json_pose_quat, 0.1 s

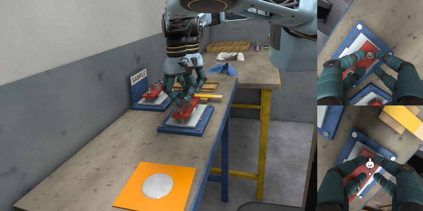R 384 -4 95, 0 0 -100, -89 -45 0, 12, tips 19 -14 131, 19 14 131, -19 14 131, -19 -14 131. L 397 141 114, 0 0 -100, 82 58 0, 16, tips 19 16 131, 19 -16 131, -19 -16 131, -19 16 131. Base. Camera 235 839 378, 30 -88 -37, -95 -28 -10
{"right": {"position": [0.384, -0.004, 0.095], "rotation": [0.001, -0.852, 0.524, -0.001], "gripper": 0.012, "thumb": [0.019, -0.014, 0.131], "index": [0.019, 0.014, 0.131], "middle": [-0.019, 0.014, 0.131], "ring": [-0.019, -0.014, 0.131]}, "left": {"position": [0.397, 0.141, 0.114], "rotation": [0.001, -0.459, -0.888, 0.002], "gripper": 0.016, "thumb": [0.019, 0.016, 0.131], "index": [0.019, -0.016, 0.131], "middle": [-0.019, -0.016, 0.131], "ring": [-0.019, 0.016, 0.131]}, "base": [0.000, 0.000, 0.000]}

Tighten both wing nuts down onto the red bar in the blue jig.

{"right": {"position": [0.384, -0.003, 0.104], "rotation": [0.001, -0.927, 0.376, -0.001], "gripper": 0.003, "thumb": [0.019, -0.009, 0.131], "index": [0.019, 0.009, 0.131], "middle": [-0.019, 0.010, 0.131], "ring": [-0.019, -0.009, 0.131]}, "left": {"position": [0.398, 0.140, 0.108], "rotation": [0.001, -0.459, -0.888, -0.002], "gripper": 0.008, "thumb": [0.019, 0.012, 0.131], "index": [0.019, -0.012, 0.131], "middle": [-0.019, -0.011, 0.131], "ring": [-0.019, 0.011, 0.131]}}
